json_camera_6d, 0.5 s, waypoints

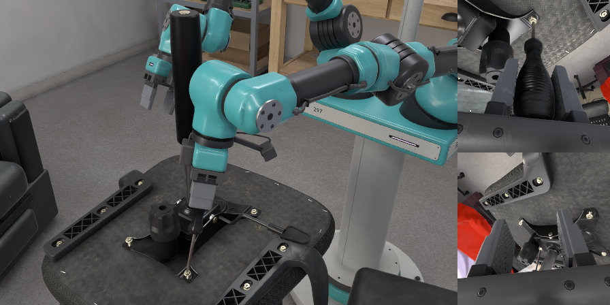R -166 -110 1078, -33 93 17, 73 14 67, 49. L -47 73 798, -19 90 39, 3 40 -92, 34. Camera 1450, 0 -85 -53
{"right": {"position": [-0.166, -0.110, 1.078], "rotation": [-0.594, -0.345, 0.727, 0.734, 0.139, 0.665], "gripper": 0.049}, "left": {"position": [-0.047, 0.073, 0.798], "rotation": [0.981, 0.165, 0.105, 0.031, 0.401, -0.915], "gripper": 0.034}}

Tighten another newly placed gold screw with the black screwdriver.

{"right": {"position": [-0.166, -0.109, 1.078], "rotation": [-0.594, -0.345, 0.727, 0.734, 0.139, 0.665], "gripper": 0.049}, "left": {"position": [-0.048, 0.074, 0.800], "rotation": [0.497, 0.434, -0.752, -0.847, 0.052, -0.529], "gripper": 0.000}}
